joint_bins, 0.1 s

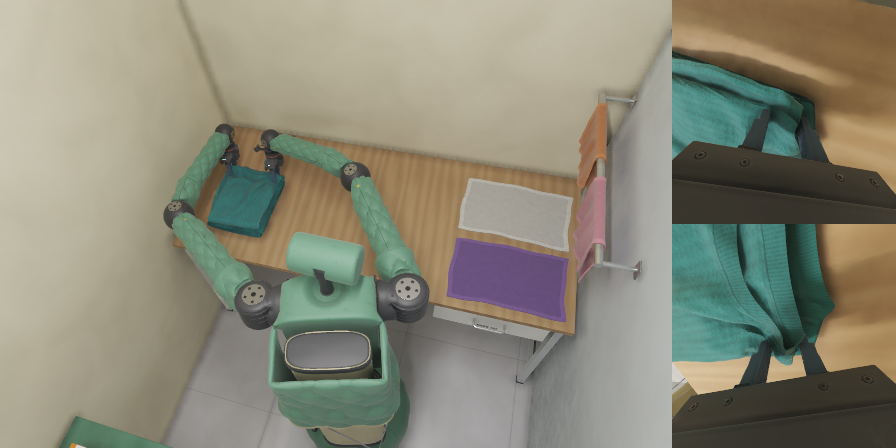R joints 89 -13 -107 42 -65 83 -24, 872 303 883, -25 7 -97, 93 -25 -26, 38. L joints 84 45 -92 61 89 -96 -88, 925 514 884, -25 6 -97, 94 -24 -26, 38. Torso joints 668. Base. Camera -565 -146 2698, 54 8 -84, -1 -100 -10

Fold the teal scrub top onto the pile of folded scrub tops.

129 129 127 129 126 126 129 103 128 128 129 128 127 131 128 102 128 128 128 128
